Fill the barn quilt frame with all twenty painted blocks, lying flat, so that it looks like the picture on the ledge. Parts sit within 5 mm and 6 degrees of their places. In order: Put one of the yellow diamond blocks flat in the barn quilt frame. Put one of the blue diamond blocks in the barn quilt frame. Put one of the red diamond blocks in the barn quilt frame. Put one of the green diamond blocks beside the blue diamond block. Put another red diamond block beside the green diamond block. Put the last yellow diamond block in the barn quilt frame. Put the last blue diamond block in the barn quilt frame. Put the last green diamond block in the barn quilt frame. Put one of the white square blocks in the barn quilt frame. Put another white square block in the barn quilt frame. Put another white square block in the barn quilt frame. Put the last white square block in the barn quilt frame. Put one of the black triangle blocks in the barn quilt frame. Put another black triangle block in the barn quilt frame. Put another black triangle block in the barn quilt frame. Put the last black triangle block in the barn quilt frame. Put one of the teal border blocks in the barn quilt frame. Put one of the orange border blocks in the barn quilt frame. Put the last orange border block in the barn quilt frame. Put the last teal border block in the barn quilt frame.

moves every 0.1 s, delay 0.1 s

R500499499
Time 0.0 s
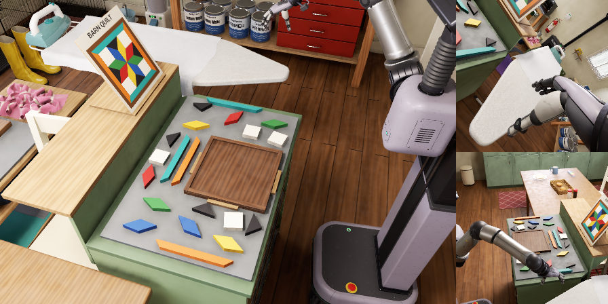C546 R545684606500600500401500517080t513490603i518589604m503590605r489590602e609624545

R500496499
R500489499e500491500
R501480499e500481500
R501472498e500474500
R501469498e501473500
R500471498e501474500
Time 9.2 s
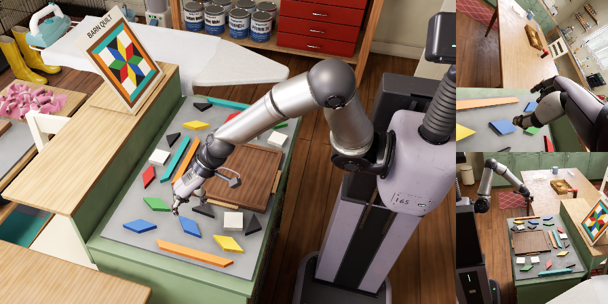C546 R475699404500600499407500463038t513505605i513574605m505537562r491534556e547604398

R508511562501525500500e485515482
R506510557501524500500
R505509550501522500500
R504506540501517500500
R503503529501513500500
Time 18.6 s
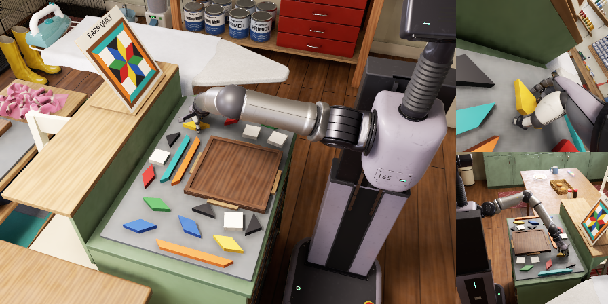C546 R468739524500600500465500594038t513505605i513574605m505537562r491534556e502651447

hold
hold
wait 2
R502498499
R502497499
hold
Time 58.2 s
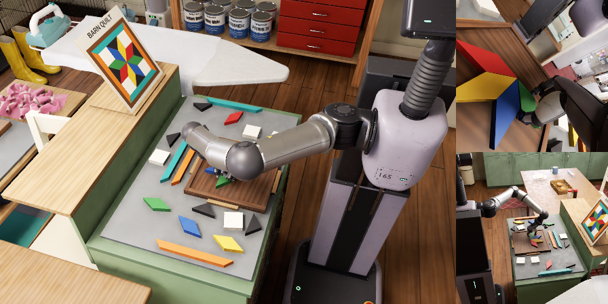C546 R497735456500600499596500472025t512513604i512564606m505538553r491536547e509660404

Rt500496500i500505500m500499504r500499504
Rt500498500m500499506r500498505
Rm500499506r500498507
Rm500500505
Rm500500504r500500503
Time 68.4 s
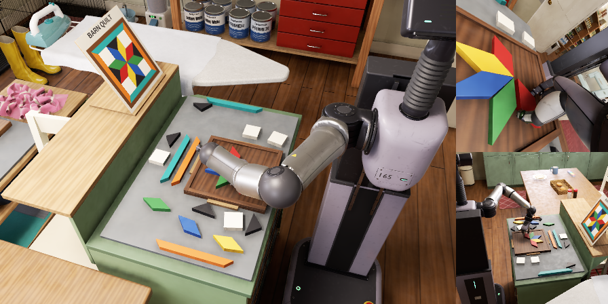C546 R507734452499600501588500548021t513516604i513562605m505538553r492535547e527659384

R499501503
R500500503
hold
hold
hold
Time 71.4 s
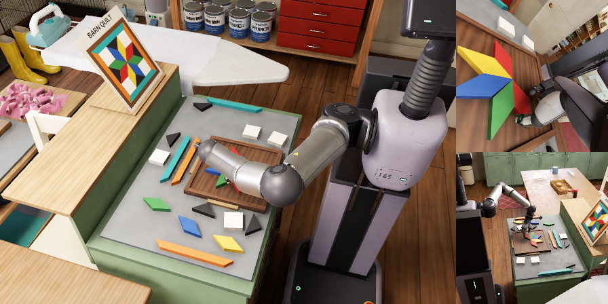C546 R505728450499600501585500553032t512508604i512570606m505537562r492534555e532655381

R493495443500472500500e551496473
R493498439500471500500e551499477
R493499439500471499500e548499482
R493499439499471499500e543499487
R492499439499471500500
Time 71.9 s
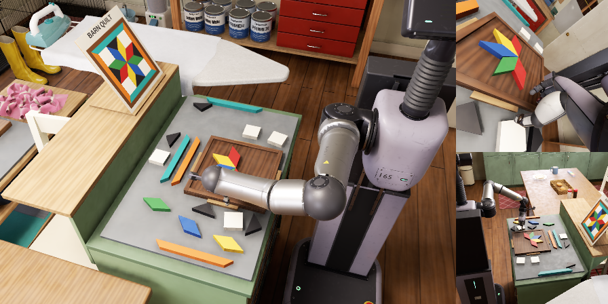C546 R502726425499600501557500582032t512508604i512570606m505537562r492534555e553653371

R493500440499471500500
R494502446500474500500
R495504455500478500500
R497507469500485500500
R498508480499490500500
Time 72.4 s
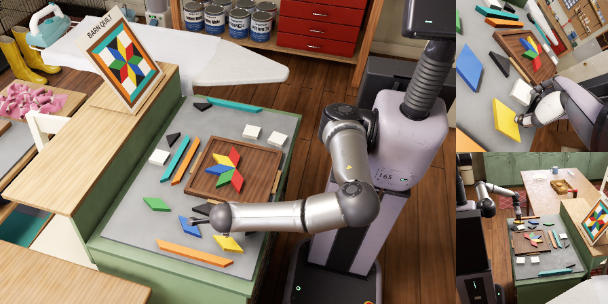C546 R499727402500600501521499598032t512508604i512570606m505537562r492534555e565654369

R499507490
R500505495499497500500
hold
R501501500
R501500500500500500500
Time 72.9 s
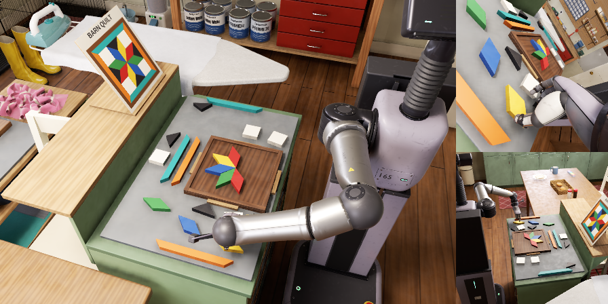C546 R499730398500600500514500599032t512508604i512570606m505537562r492534555e566655369

hold
hold
R501504501
R501509501
R501514501
R501516501
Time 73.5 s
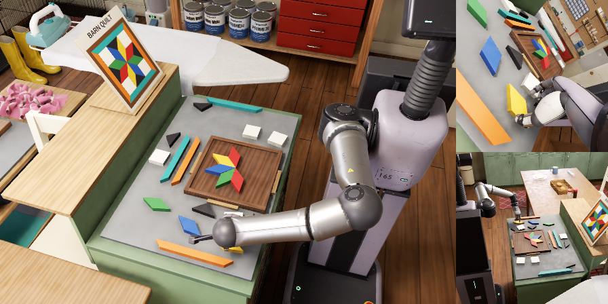C546 R499732398500600500514500599032t512508604i512570606m505537562r492534555e565657369

R501515501e499513499
R501512501e498511500
R501508500
R501505500
hold
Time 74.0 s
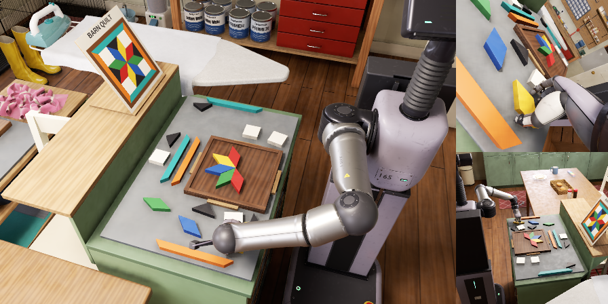C546 R499738398500600500514500599032t512508604i512570606m505537562r492534555e564661369

hold
hold
Rt500504500i500496500
Rt500505500i500490500
Rt500505500i500494500
Rt500504500i500494500
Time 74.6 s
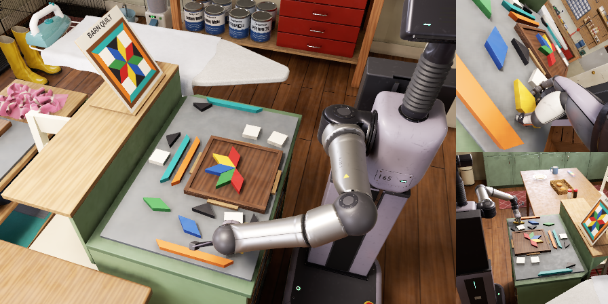C546 R499738398500600500514500599025t512512604i512563606m505537562r492534555e564661369

Rt500504500
Rt500499500i500498500
Rt501505499i501493498
Rt501512498i502487497m500500497r500500498
Rt501517497i502484496
R501493501i502486497r500500498
R501485501t501517497i502485496m500500497r500500498
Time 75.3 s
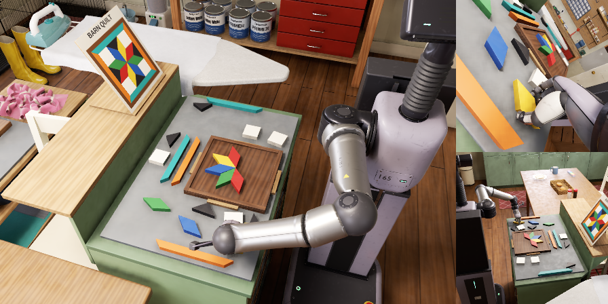C546 R499738398500600500514500599022t513514604i513560605m505537559r492534553e564661369

R502474502500498500500r500500498
R503469504500494500500m500500497r500500498e507471503
R505473512500484500500e509460506
R507482520500473500500m500500498r500500498e510452510
R508491525501465500500e509451513
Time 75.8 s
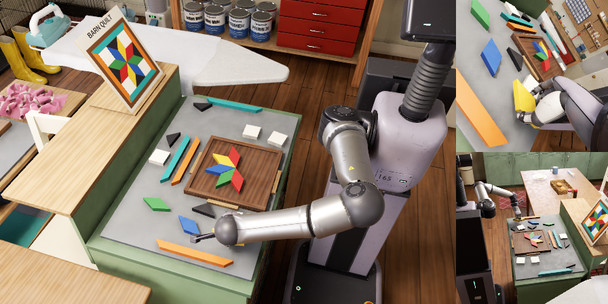C546 R499728400500600500503500600022t512514604i513560605m505537556r492534551e567648370

R509496527501462500500m500500498r500500498e505453516
R509498526500461500500e502460516
R507499524500461500500t502516497m500501498r500501498e498466516
R502499521500461501500
R494499517500461501500
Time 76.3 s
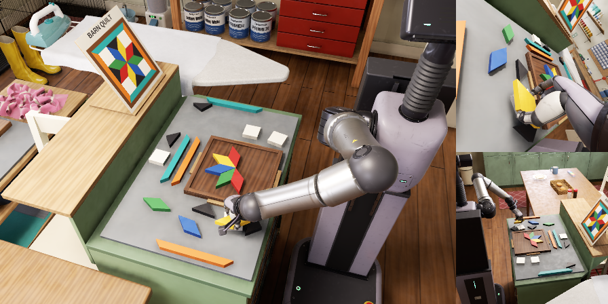C546 R502727411500600500449500586022t513514604i513560605m505538553r492535548e567630377

R483499513500461500500
R473499510500461500500r500501499
R466499512500462500500
R465499518500462501500
R468499528500463501500
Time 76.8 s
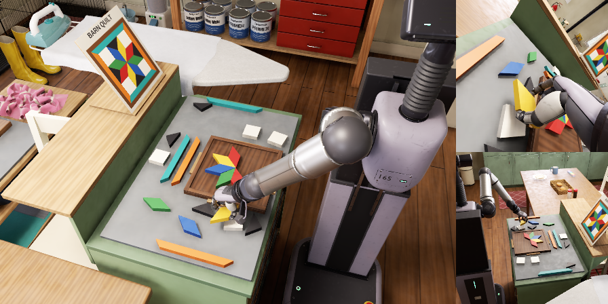C546 R492727417501600500410501543022t513514604i513560605m505538553r492536547e547621389

R475499538499463501500
R486499547499464501500e445491564
R498500552500464501500
R512500552500465500500
R522500549500465500500
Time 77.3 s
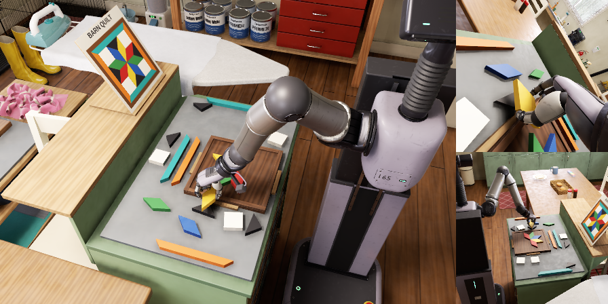C546 R484727435500600500401500489022t513514604i513560605m505538553r492536547e524618414

R533500542500465500500
R540500535500464500500
R545499526500464499500
R547499518500463499500
R547499511500463499500
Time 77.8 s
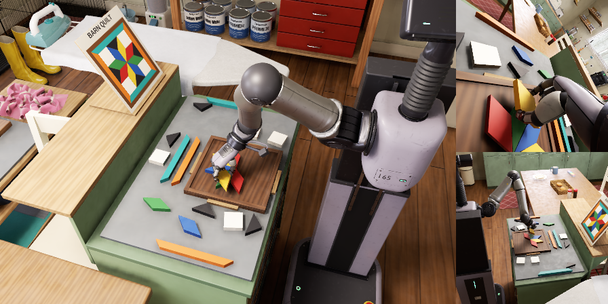C546 R499727452500600500420500440022t513514604i513560605m505538553r492536547e515624427

R544500507500463500500
R535500507500466500500e490513511
R525501507500471500500
R515501507500478500500
R509502506500484499500
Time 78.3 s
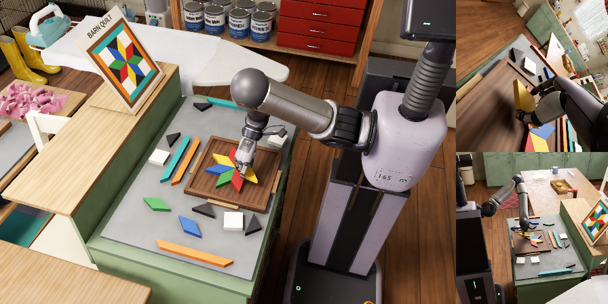C546 R514727456499600500459500409022t513514604i513560605m505538553r492536547e511629431

R505502504500490499500
R503502502500494499500
hold
hold
R501499500
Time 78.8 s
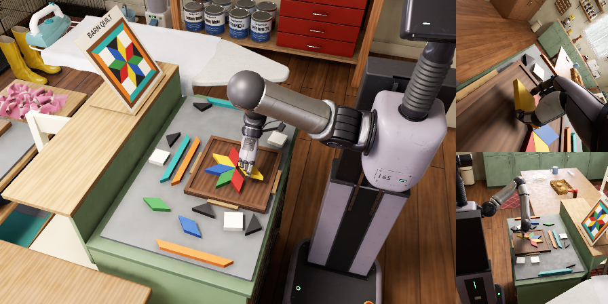C546 R516728457500600500471500404022t513514604i513560605m505538553r492536547e509631432

hold
hold
R500503499500500501500
R499507498
R499512498500500502500
R500514499
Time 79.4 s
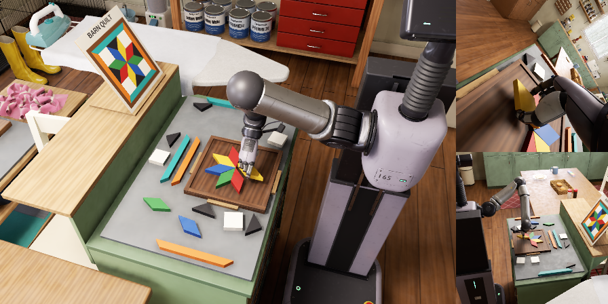C546 R515730457499600500471499404022t513514604i513560605m505538553r492536547e509632433

R501513499
R501510499
R499506500
R498503500
R497501500
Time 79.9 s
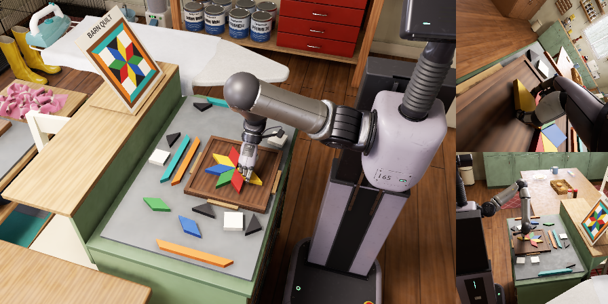C546 R515735457498600500471499404022t513514604i513560605m505538553r492536547e507634436

R498500500t503517497i501485497
R499500500
R500500500
hold
Rt500516497
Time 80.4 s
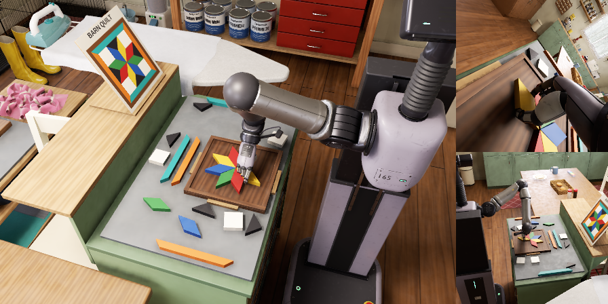C546 R514735458499600500471499404022t515515604i512561605m505538553r492536547e507635436

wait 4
R500499499
Rt499516497i502484496
hold
R501500499
hold
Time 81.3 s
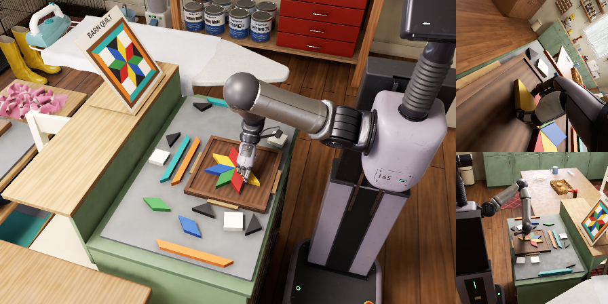C546 R514735457498600500471499404022t513515604i512561605m505538553r492536547e507635436

hold
Rt500508499i501492499
Rt501500500i500499500
Rt500498500i500501500
Rt500497500i500503500
Rt500497500i500504500
Rt500495500i500507500m500499502r500499502
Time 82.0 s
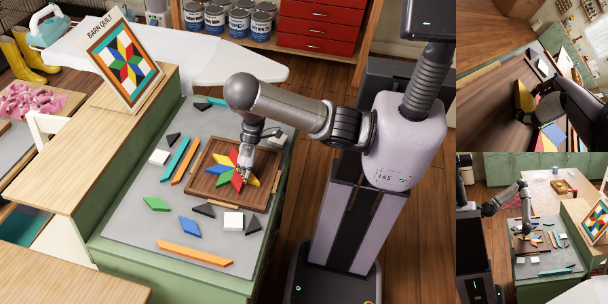C546 R514735457498600500471499404027t513512605i512564606m505538553r492536547e507635436

Rt500497500m500500505r500498505
Rt500499500i501503500m500500505r500498506
Rm500500505r500499505
Rm500499504r500500504
Rm500499504
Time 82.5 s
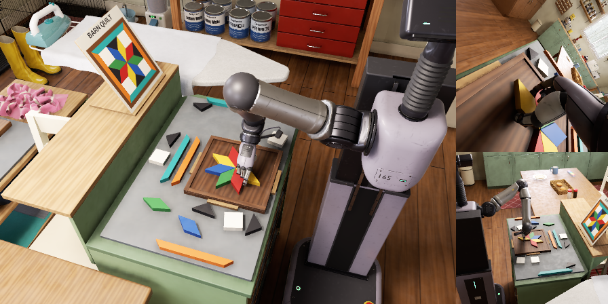C546 R514735457498600500471499404031t513509605i513569606m505537559r492534554e507635436

hold
Rr500500501
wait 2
R501493499t500499500i500501500
R500486498
R495479493501501500500
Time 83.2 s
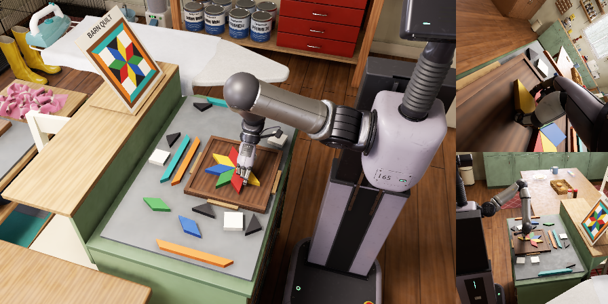C546 R514733457498600500471499404031t513509605i513570606m505536562r492534555e508634435

R487477486
R474481473500502500500e518476476
R463488461500502500500e519477475
R455494452500503500500e518481476
R452497450500503500500e515487478
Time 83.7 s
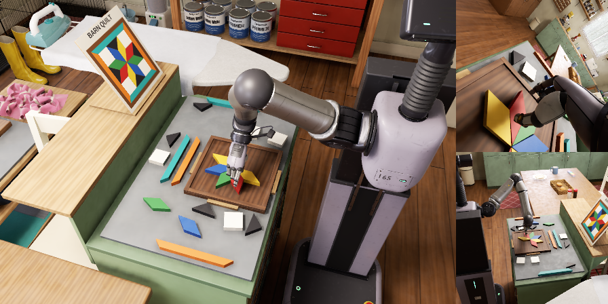C546 R502727445499600500468500405032t513509605i513570606m505536562r492534555e515624424

R452499449500503500500
R452499449499503500500
R452499449499503500500
R453499450499503500500
R458501456500503500500
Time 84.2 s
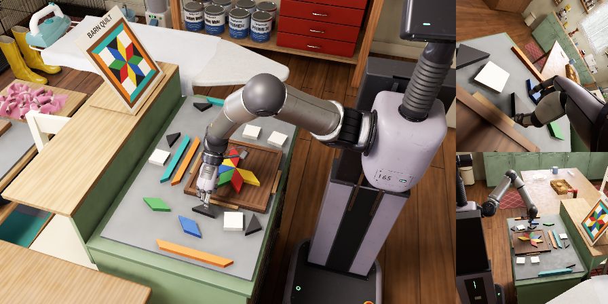C546 R481727424500600500464500407032t513509605i513570606m505536562r492534555e518623416

R465503463
R475506474500502501500
R484508483
R492507491
R497504496
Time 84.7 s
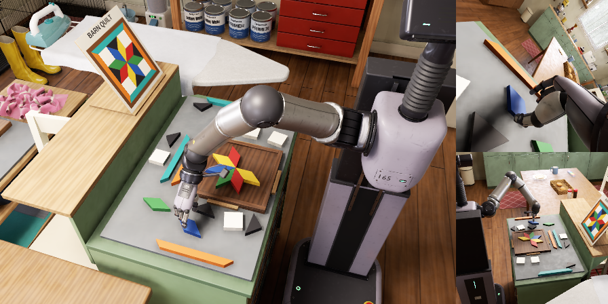C546 R470729412500600500462500408032t513509605i513570606m505536562r492534555e517627413

R500502499
hold
hold
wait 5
R501504500
R501509501e494505506
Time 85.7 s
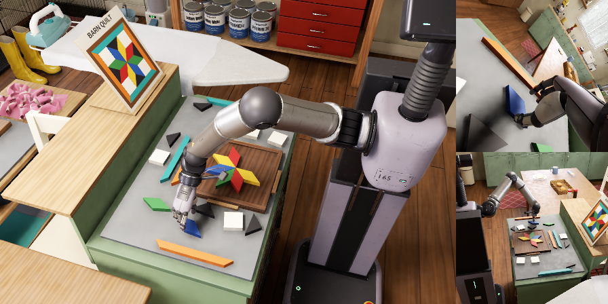C546 R470730412499600500462500408032t513509605i513570606m505536562r492534555e516628413

R501514501
R501516500
R501515500
R501512500500501500500
R501508500
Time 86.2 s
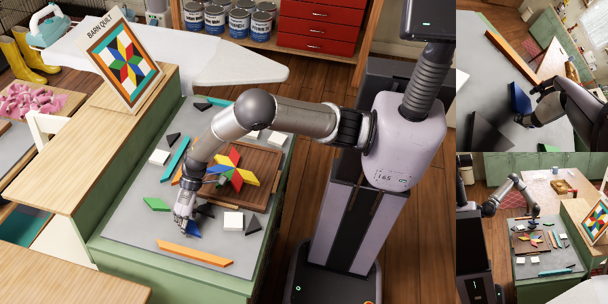C546 R470736412500600500462500408032t513509605i513570606m505536562r492534555e513632415

R501505500
hold
hold
hold
Rt500504500i500497500
Rt500505500i500490500
